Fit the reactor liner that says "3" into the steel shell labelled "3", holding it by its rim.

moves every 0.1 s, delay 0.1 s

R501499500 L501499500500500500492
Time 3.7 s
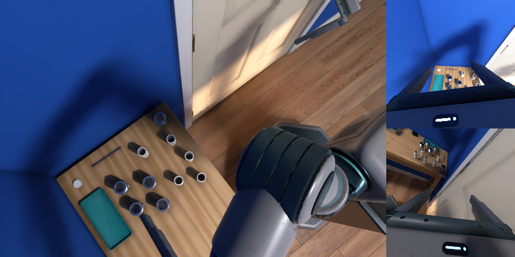C578 R568693371420556477450460577128e666713430 L466661228447554565570485569128e532596257

L501504504
L501513510499500500485
L501525520498500500500
L501537529496501500492
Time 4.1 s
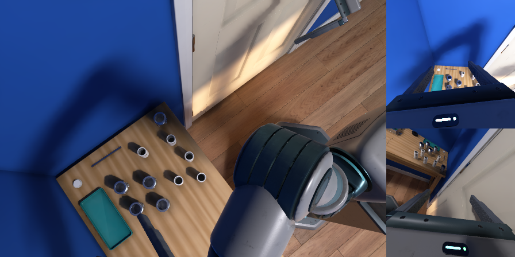C578 R568693371420556477450460577128e666713430 L466664230447554565570485569111e532596258

L500546536495501499500
L500552540495501499491
L500555542494501499500
R502499499 L501556542494501499492
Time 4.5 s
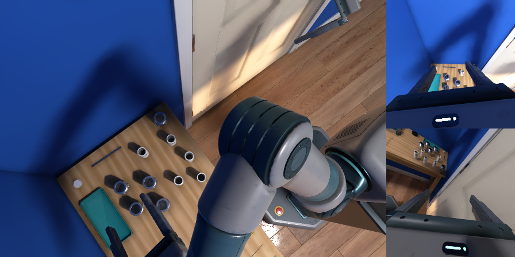C578 R567693372420556477450460577128e666713430 L466679242448558563571488570094e527600268

L501556542493501498500
L500556542494501498491
L499556541493501498500
L499557541494501499492e484531543
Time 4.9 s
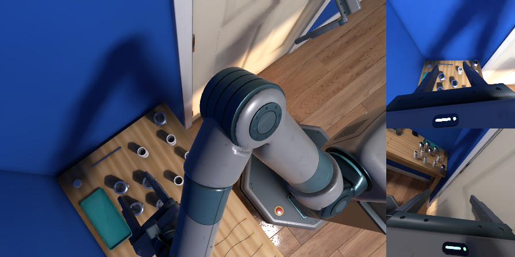C578 R568693371420556477450460577128e666713430 L466696255449562559571492570077e522608282

L498557540494501499500e484534542
L497558539494501499491e485537541
L495558537494501499500e485541542
L494560535494500499492e485544541
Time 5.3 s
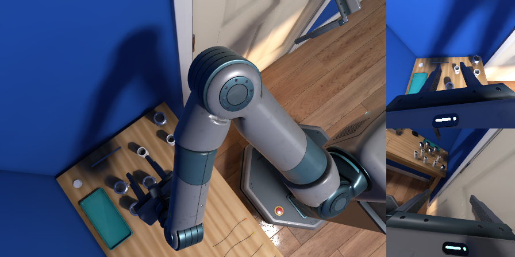C578 R568693371420556477450460577128e666713430 L465716269450567555572497569060e516619296

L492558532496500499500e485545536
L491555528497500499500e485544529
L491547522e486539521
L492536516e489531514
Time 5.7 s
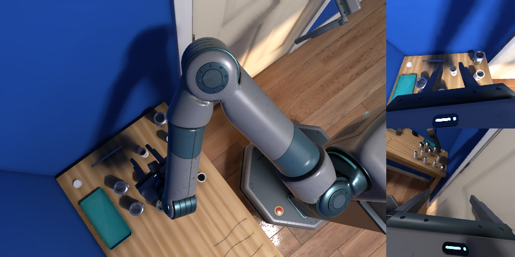C578 R568693372420556477450460577128e666713430 L462736281451571551572500569052e511634308

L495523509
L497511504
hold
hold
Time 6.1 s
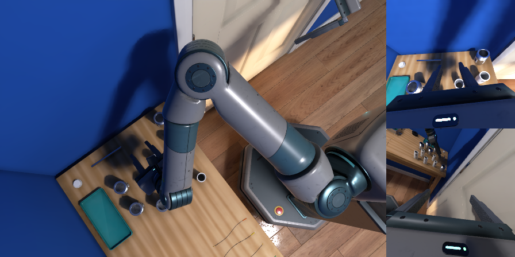C578 R568693371420556477450460577128e666713430 L460747285452571551572500569052e508642311

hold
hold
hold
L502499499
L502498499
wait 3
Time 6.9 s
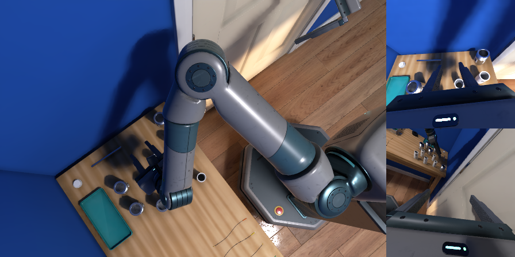C578 R568693371420556477450460577128e666713430 L460746285452571551572500569052e508642312

L507493496
L515488493500499501500
L525489488
L531495486500498500500e498496493
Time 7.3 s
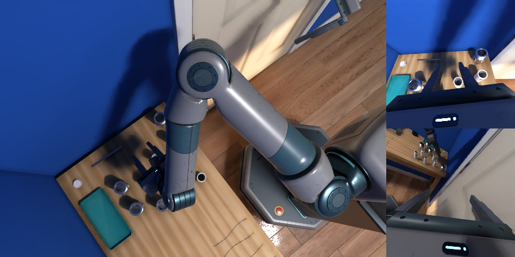C578 R568693371420556477450460577128e666713430 L462744284451571551572500569052e508641311

L528504487e493502492
L521509491501499500500
L512508495
L506504497
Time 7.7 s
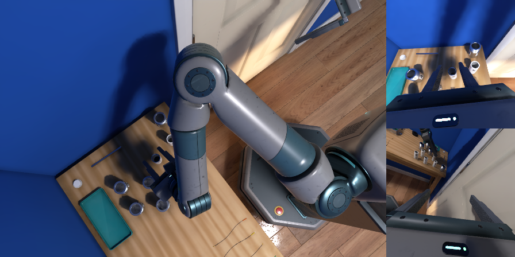C578 R568693371420556477450460577128e666713430 L471746280450571550571500571052e507640309

L502500499500500500500
hold
L501499499
hold
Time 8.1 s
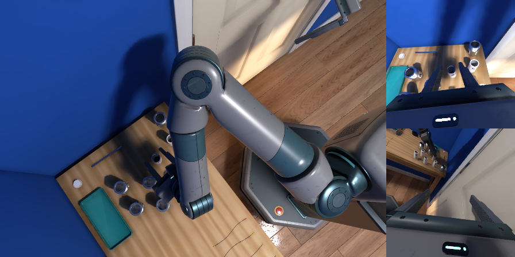C578 R568693371420556477450460577128e666713430 L472746279450571550571500571052e505642308

L500501500500500500496
L499504502
L499505502500500499491
L499505502
hold
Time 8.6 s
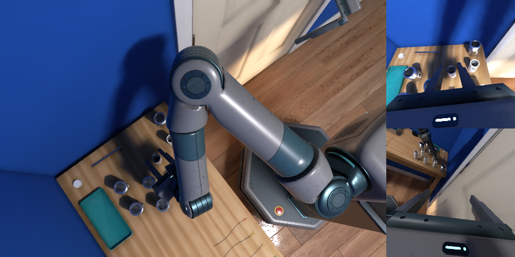C578 R568693371420556477450460577128e666713430 L471747280450571550571500571043e505643308

hold
hold
L501499499500500500496
hold
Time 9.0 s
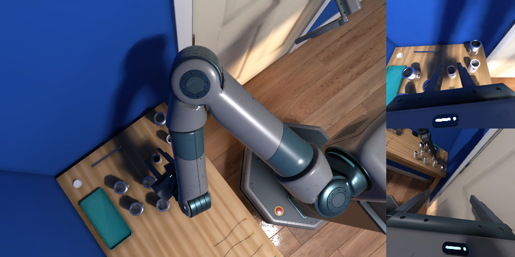C578 R568693371420556477450460577128e666713430 L471748280451571550571500571043e505643309

L501500499500500500461
hold
hold
L501500500
L501498500
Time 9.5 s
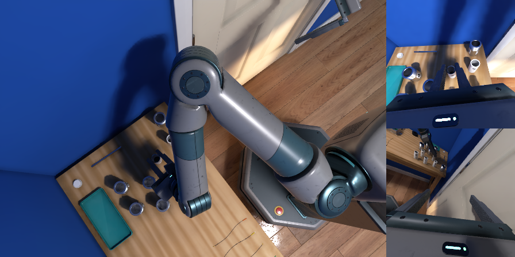C578 R568693371420556477450460577128e666713430 L471748280451571550571500571029e505643309

L501492500500501500500
L501483500500502501500e510485501
L501469500500503501500e518474501
L501458502500504501500e526465502
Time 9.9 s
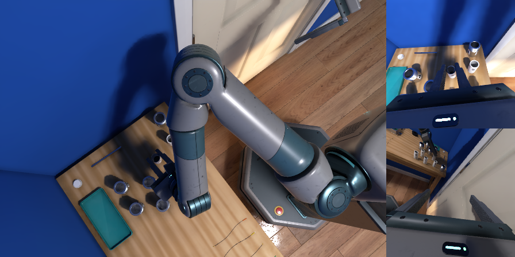C578 R568693371420556477450460577128e666713430 L471745280451571550572500570029e506642309

L502451510500506500500e536461509
L502451521500507500500e544464517
L503462536500508500500e547475528
L503474548500508500500e547487535
